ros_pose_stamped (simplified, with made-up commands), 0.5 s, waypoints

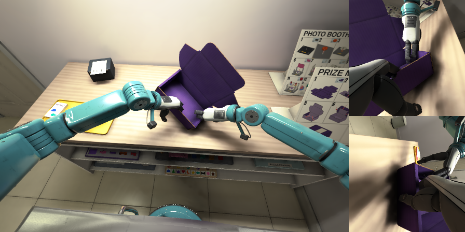R 548 -104 30, 60 16 -78, -10 99 12, 0, tips 31 64 118, 17 76 125, 4 75 125. L 509 45 64, 10 -2 -99, -60 80 -7, 48, tips 15 -15 125, 21 -77 125, 4 -79 126. Base. Head 5 54. Camera 152 6 564, 58 5 -81, 8 -100 0
right_pose: {position: {x: 0.5482, y: -0.1044, z: 0.0304}, orientation: {x: -0.026, y: 0.944, z: 0.074, w: 0.320}}
right_gripper: {position: 0.0000}
right_thumb: {thumb_x: 0.0307, thumb_y: 0.0640, thumb_z: 0.1176}
right_index: {index_x: 0.0173, index_y: 0.0759, index_z: 0.1248}
right_middle: {middle_x: 0.0038, middle_y: 0.0755, middle_z: 0.1251}
left_pose: {position: {x: 0.5091, y: 0.0451, z: 0.0635}, orientation: {x: -0.315, y: 0.948, z: -0.024, w: 0.044}}
left_gripper: {position: 0.0485}
left_thumb: {thumb_x: 0.0149, thumb_y: -0.0147, thumb_z: 0.1247}
left_index: {index_x: 0.0211, index_y: -0.0770, index_z: 0.1252}
left_middle: {middle_x: 0.0037, middle_y: -0.0793, middle_z: 0.1255}
base: {forward: 0.0000, left: 0.0000, turn_left: 0.000}
head: {pan: 0.079, tilt: 0.948}

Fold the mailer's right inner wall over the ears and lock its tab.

right_pose: {position: {x: 0.5548, y: -0.1064, z: 0.0364}, orientation: {x: -0.140, y: 0.947, z: 0.031, w: 0.287}}
right_thumb: {thumb_x: 0.0205, thumb_y: 0.0825, thumb_z: 0.1058}
right_index: {index_x: 0.0203, index_y: 0.0574, index_z: 0.1212}
right_middle: {middle_x: 0.0039, middle_y: 0.0756, middle_z: 0.1250}
left_pose: {position: {x: 0.4964, y: 0.0448, z: 0.0577}, orientation: {x: -0.383, y: 0.924, z: 0.001, w: 0.021}}
left_gripper: {position: 0.0490}
left_thumb: {thumb_x: 0.0149, thumb_y: -0.0145, thumb_z: 0.1247}
left_index: {index_x: 0.0212, index_y: -0.0778, index_z: 0.1257}
left_middle: {middle_x: 0.0037, middle_y: -0.0788, middle_z: 0.1256}
head: {pan: 0.078, tilt: 0.949}
